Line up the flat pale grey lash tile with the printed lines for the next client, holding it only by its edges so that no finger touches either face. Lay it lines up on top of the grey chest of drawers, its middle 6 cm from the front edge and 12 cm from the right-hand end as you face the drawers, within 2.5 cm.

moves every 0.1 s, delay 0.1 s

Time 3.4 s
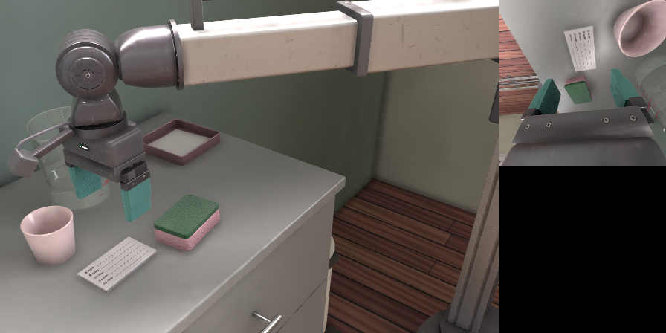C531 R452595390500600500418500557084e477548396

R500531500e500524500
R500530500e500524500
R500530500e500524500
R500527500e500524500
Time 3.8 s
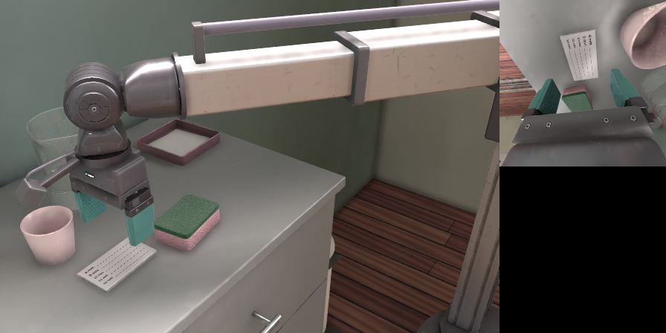C531 R452605390500600500418500557084e477558396

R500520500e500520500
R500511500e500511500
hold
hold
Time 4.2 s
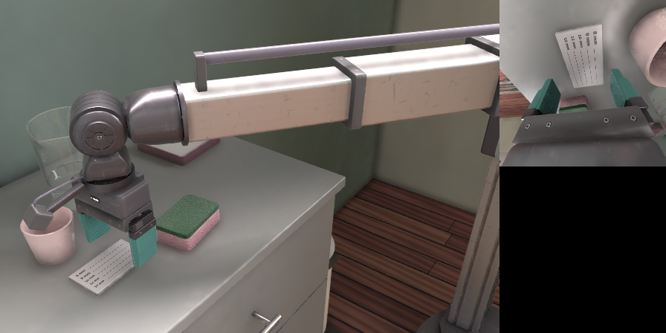C531 R452612390500600500418500557084e477563396

hold
R498500501500500500486
R497500503
R495500505
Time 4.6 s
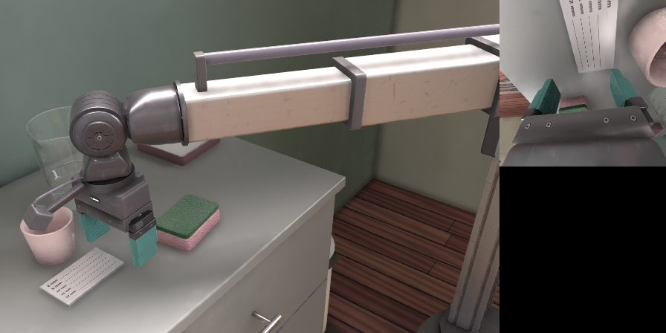C531 R452611390500600500418500557084e476563397

R495500506
R494500506
R495500506
R495500505
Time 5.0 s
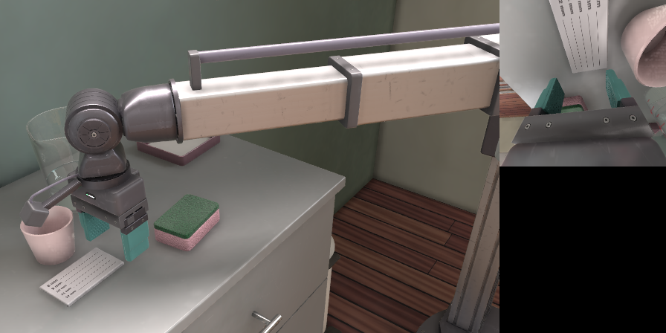C531 R450612392500600500418500557070e474563399

R497500504
R498500503
hold
hold
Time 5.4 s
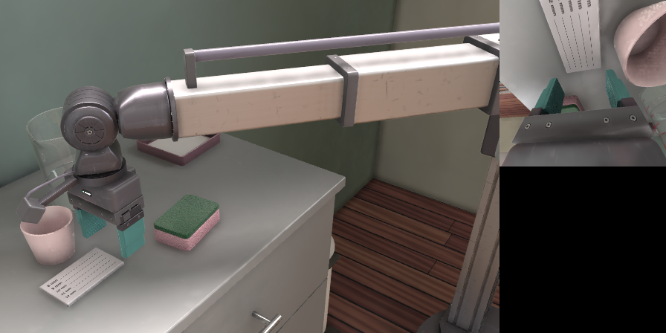C531 R449612394500600500418500557070e473563400

hold
R500502500
R500509500e500509500
R500515500e500515500
R500518500e500518500
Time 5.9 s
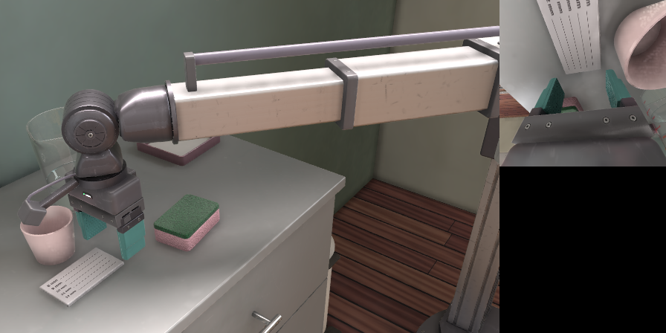C531 R449615394500600500418500557070e473566400

R500513500e500513500
hold
hold
hold
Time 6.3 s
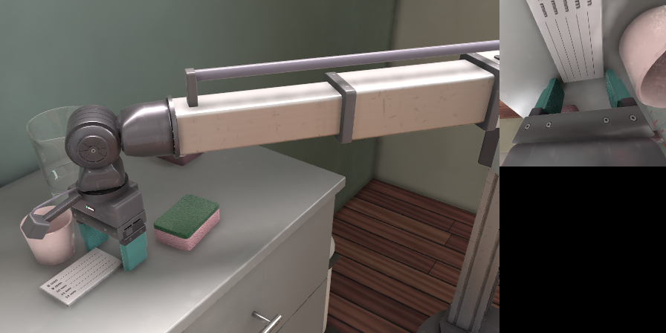C531 R449618394500600500418500557070e473569400

R500500497
R499500495500500500486
R499500495
hold
